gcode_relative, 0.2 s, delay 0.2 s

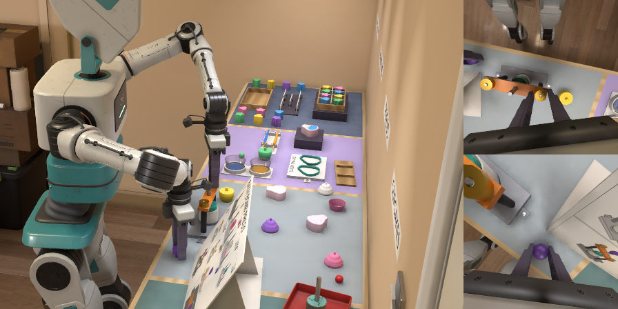R 324 -161 15, 0 0 -100, 36 -93 0, 36. L 412 86 120, 0 0 -100, -18 98 0, 37. Base. Camera 444 -1747 1049, 1 91 -42, 100 0 4

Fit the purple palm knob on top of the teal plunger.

T1 G91 G1 X0.0 Y0.0 Z0.0 A0.0 B0.0 C0.0 S26.6
T2 G91 G1 X0.0 Y0.0 Z0.0 A0.1 B0.0 C7.6 S0.0
